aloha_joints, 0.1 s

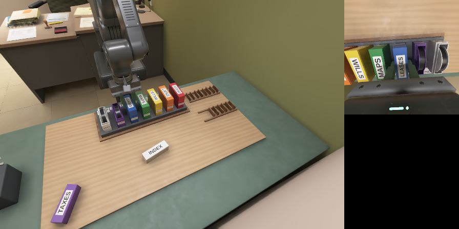R joints -4 34 108 0 38 1, 450 -40 104, 1 0 -100, 4 -100 0, 31. Torso joints 459. Base. Camera 942 -90 575, -59 31 -75, 42 91 4
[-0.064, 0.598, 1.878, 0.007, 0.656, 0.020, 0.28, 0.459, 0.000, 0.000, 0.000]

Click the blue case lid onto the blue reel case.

[-0.065, 0.609, 1.881, 0.005, 0.642, 0.023, 0.19, 0.459, 0.000, 0.000, 0.000]
